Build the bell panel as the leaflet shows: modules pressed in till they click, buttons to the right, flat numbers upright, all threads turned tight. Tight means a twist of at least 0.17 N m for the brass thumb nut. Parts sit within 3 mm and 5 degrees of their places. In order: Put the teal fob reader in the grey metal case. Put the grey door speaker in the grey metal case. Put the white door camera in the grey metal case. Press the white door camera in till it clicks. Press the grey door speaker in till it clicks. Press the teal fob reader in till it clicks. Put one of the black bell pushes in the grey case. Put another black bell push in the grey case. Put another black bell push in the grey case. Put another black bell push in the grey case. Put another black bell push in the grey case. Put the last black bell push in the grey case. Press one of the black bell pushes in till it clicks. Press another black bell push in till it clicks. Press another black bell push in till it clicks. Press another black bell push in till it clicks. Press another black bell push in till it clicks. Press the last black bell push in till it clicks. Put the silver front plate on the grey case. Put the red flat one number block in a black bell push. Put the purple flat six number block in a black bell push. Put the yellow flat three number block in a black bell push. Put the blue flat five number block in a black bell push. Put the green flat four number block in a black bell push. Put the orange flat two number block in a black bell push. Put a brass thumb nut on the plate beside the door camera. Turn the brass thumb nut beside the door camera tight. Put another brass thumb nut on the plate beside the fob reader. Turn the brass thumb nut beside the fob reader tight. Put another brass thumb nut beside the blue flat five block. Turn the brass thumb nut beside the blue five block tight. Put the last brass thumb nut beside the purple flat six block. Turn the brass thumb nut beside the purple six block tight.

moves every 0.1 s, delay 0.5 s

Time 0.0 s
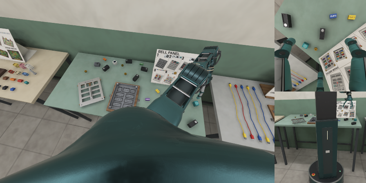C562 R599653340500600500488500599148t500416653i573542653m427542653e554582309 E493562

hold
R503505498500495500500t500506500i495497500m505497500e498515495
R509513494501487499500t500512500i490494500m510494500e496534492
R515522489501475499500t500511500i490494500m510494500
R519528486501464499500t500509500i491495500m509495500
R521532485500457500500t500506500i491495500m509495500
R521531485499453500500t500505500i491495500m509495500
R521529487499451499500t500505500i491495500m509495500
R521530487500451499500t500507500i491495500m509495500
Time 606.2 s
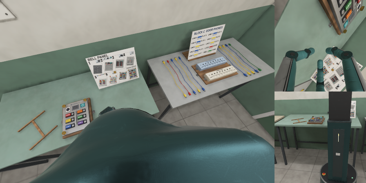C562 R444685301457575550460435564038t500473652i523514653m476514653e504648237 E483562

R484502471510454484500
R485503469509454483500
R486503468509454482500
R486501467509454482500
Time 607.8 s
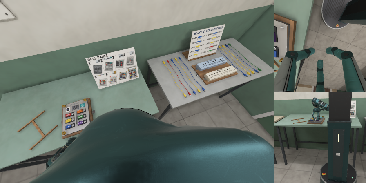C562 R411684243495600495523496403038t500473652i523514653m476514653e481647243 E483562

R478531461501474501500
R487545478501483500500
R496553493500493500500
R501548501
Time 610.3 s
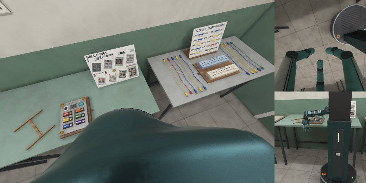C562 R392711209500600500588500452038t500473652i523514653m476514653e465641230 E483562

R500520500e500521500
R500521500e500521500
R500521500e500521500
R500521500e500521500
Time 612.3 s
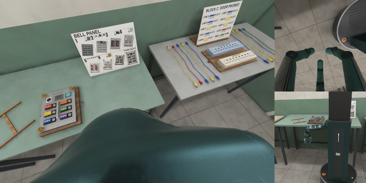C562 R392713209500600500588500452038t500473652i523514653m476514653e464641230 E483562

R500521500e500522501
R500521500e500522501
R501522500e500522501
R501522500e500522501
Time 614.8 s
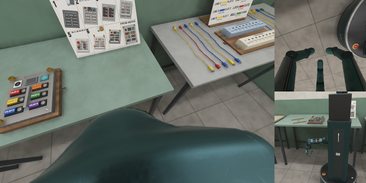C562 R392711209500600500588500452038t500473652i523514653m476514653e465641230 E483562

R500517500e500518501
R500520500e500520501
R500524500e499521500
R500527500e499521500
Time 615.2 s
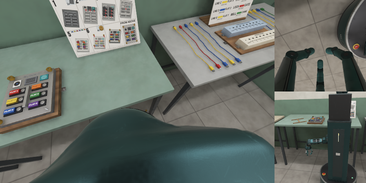C562 R392711209500600500588500452038t500473652i523514653m476514653e465641230 E483562

R500526500e499521500
R500522500e500521500
R500520500e500521501
R500521500e500521501
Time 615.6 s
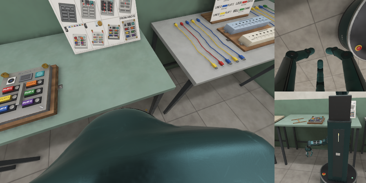C562 R392711209500600500588500452038t500473652i523514653m476514653e465641230 E483562

R500522500e500522500
R500522500e500522501
R500522500e500522500
R500522500e500522500
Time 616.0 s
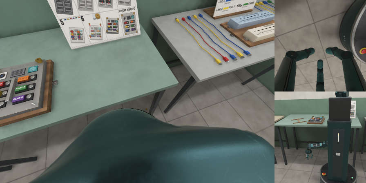C562 R392713209500600500588500452038t500473652i523514653m476514653e464641230 E483562

R500521500e500522501
R500522500e500522500
R500522500e500522501
R500523500e500522500
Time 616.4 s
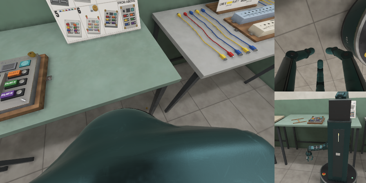C562 R392713209500600500588500452038t500473652i523514653m476514653e464641230 E483562

R500522500e500522500
R500521500e500522501
R500520500e500522501
R500522500e500522500
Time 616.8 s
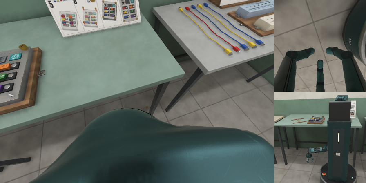C562 R392713209500600500588500452038t500473652i523514653m476514653e464641230 E483562

R500522500e500522500
R500521500e500522501
R500522500e500522501
R500522500e500522501
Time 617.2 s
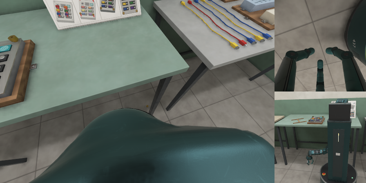C562 R392713209500600500588500452038t500473652i523514653m476514653e464641230 E483562

R500523500e500522500
R500521500e500522501
R500522500e500522501
R500522500e500522501
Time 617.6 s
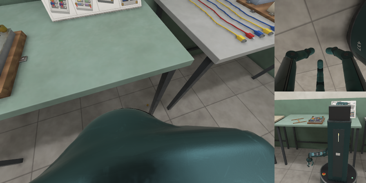C562 R392713209500600500588500452038t500473652i523514653m476514653e464641230 E483562

R500522500e500522500
R500521500e500522501
R500522500e500522500
R500522500e500522501
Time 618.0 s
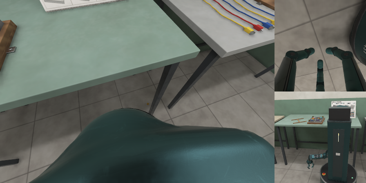C562 R392713209500600500588500452038t500473652i523514653m476514653e464641230 E483562

R500522500e500522500
R500521500e500522501
R500522500e500522501
R500522500e500522501
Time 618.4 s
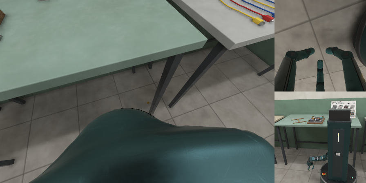C562 R392713209500600500588500452038t500473652i523514653m476514653e464641230 E483562

R500522500e500522500
R500520500e501522501
R500517500e501522501
R500513500e501520501
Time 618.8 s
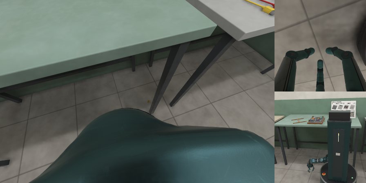C562 R392713209500600500588500452038t500473652i523514653m476514653e464641230 E483562

R500510500e501514501
R500507500e500507500
hold
R500501500
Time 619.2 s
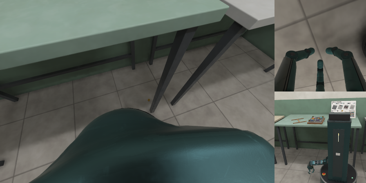C562 R392713209500600500588500452038t500473652i523514653m476514653e464641230 E483562

hold
hold
R497501512499503500500
R492501526499507500500
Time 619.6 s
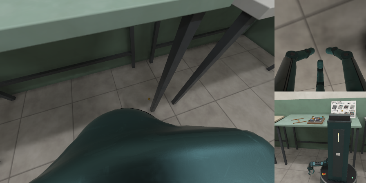C562 R392711209500600500588500452038t500473652i523514653m476514653e465641230 E483562

R489500542500511500500
R487500553501514500500
R489500560500516500500
R492500562500517500500
R496500563501517500500
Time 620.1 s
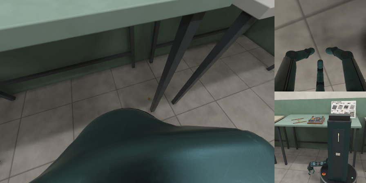C562 R391711211500600500587500451038t500473652i523514653m476514653e465641231 E483562

R499500563501516500500
R503500563501516500500
R507500562501516500500
R511500561501516500500
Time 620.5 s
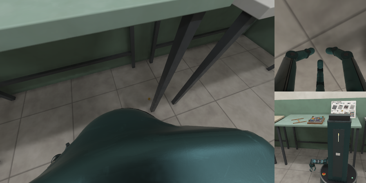C562 R386711231500600499577500436038t500473652i523514653m476514653e462641237 E483562

R514500561500516500500
R518500560500517500500
R521500559501517500500
R525500557501516500500
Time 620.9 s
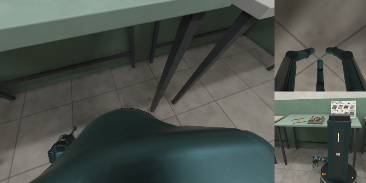C562 R386711257500600499559499419038t500473652i523514653m476514653e461641245 E483562

R528500556501516500500
R531500555501516500500
R534500553501516500500
R538500550501516499500
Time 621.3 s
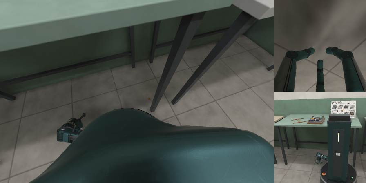C562 R392711283500600499539499408038t500473652i523514653m476514653e462641254 E483562

R541500547501516499500
R543500545500517500500
R545501543500517500500
R548501540501516499500
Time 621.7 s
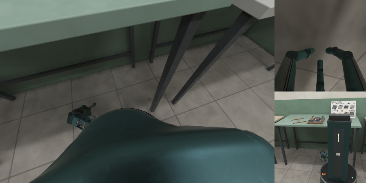C562 R403711306500600499516499401038t500473652i523514653m476514653e464641261 E483562

R551501537501516499500
R553502534501516500500
R554503531500515500500
R556504528500515499500
